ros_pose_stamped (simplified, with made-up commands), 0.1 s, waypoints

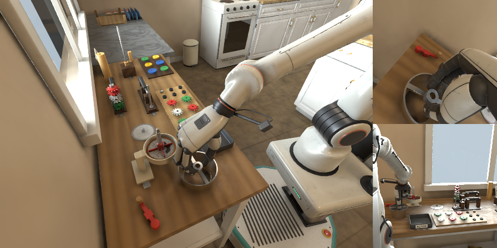R 530 8 922, 1 3 -100, 98 21 1, 27, tips 21 42 176, 34 92 178, 9 90 177, -14 61 80, -31 60 72. Camera 623 316 1414, -13 -71 -70, -98 19 -1
pose: {position: {x: 0.5298, y: 0.0075, z: 0.9217}, orientation: {x: -0.630, y: -0.777, z: -0.012, w: 0.006}}
gripper: {position: 0.0270}
thumb: {thumb_x: 0.0212, thumb_y: 0.0423, thumb_z: 0.1764}
index: {index_x: 0.0338, index_y: 0.0917, index_z: 0.1782}
middle: {middle_x: 0.0090, middle_y: 0.0895, middle_z: 0.1770}
ring: {ring_x: -0.0141, ring_y: 0.0609, ring_z: 0.0796}
little: {little_x: -0.0312, little_y: 0.0597, little_z: 0.0721}

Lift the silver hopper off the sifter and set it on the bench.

pose: {position: {x: 0.5303, y: 0.0079, z: 0.9252}, orientation: {x: -0.629, y: -0.777, z: -0.012, w: 0.006}}
gripper: {position: 0.0335}
thumb: {thumb_x: 0.0213, thumb_y: 0.0378, thumb_z: 0.1763}
index: {index_x: 0.0338, index_y: 0.0957, index_z: 0.1782}
middle: {middle_x: 0.0090, middle_y: 0.0945, middle_z: 0.1770}
ring: {ring_x: -0.0142, ring_y: 0.0606, ring_z: 0.0806}
little: {little_x: -0.0304, little_y: 0.0587, little_z: 0.0740}
